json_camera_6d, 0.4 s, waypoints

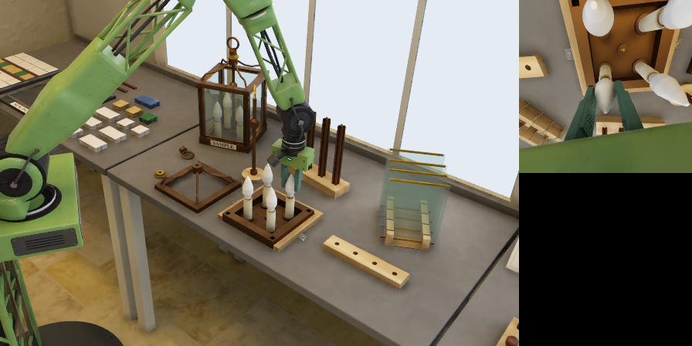R 91 44 1620, -2 84 55, -86 -29 42, 30. Base. Camera 1029, 2 -84 -54
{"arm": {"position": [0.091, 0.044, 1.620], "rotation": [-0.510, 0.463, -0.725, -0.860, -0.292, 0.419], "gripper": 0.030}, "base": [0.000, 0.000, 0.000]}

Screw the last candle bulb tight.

{"arm": {"position": [0.091, 0.043, 1.620], "rotation": [-0.863, 0.264, -0.430, -0.505, -0.479, 0.718], "gripper": 0.041}, "base": [0.000, 0.000, 0.000]}
